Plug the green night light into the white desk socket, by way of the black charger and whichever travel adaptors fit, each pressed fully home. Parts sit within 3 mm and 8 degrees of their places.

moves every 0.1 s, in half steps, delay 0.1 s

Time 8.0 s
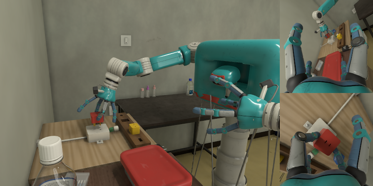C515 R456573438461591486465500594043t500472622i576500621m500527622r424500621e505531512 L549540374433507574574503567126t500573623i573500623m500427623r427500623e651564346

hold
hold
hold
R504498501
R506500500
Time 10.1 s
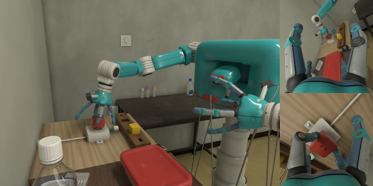C515 R455577437474596490465500594043t500472622i576500621m500527622r424500621e507528504 L549540374433507574574503567126t500573623i573500623m500427623r427500623e651564346

R502508501
R504512501
R504514501
R504516501
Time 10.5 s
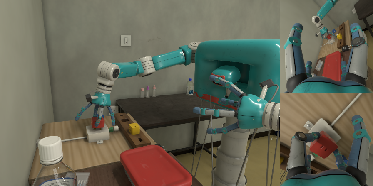C515 R455578437474596490465500594042t500472622i576500621m500527622r424500621e507529503 L549540374433507574574503567126t500573623i573500623m500427623r427500623e651564346

R504518501
R504518501
R505520504
R505522504
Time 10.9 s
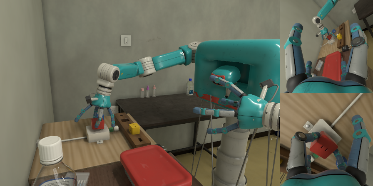C515 R455580437473596490465500594042t500472622i576500621m500527622r424500621e508530503 L549540374433507574574503567126t500573623i573500623m500427623r427500623e651564346

R505526504
R505528504
R507528505
R509530503
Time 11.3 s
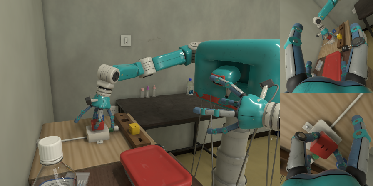C515 R454581437473596490465500594042t500472622i576500621m500527621r424500621e508530503 L549540374433507574574503567126t500573623i573500623m500427623r427500623e651564346

R507530503
R500498500500500500500
hold
hold
